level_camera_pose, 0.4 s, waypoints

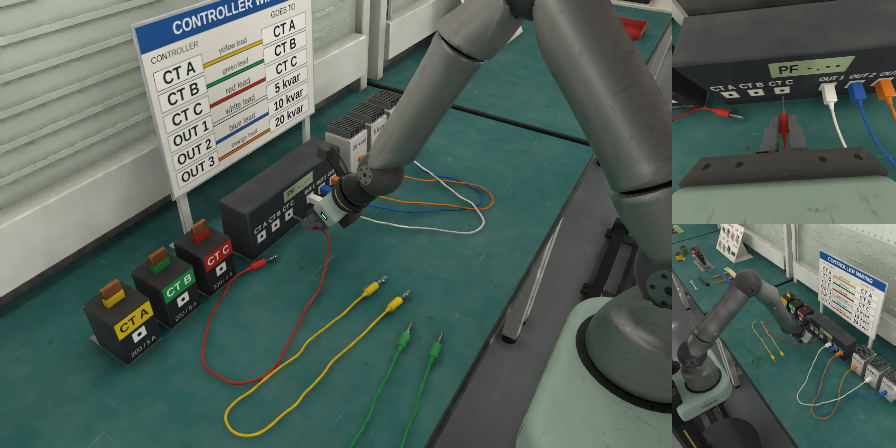R -47 626 795, -54 75 38, 57 0 82, 13. Base. Camera 684, 0 62 78, 100 0 0
R488657449446575538557500582013 B500500500

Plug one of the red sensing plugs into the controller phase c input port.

R487657449447575539558500581000
